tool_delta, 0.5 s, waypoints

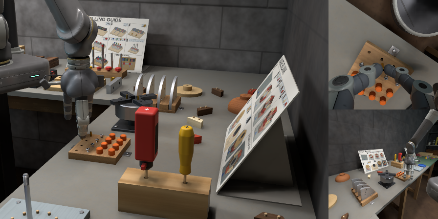R -220 409 1000, 0 100 0, -30 0 95, 1, tips 0 -13 175, 30 110 168, 0 11 178, -30 110 167. Camera 478, 1 33 95, 100 -3 0

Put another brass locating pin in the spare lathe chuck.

R428554439498501500499t500508497i500488507m500486494r500489507
